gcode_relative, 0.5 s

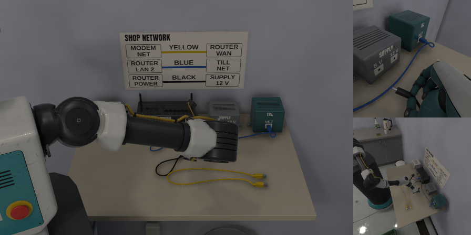R 298 -685 36, 46 -10 -88, -15 -99 4, 0, tips 17 37 107, 19 54 108, 6 45 62, -10 43 56, -22 42 50. Base. Camera -720 -103 994, 74 -32 -59, -41 -91 -2

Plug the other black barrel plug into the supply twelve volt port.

G91 G1 X-0.8 Y-3.3 Z-1.8 A0.2 B0.0 C0.0 S0.0
M100 (base) -0.1 0.2 0.0
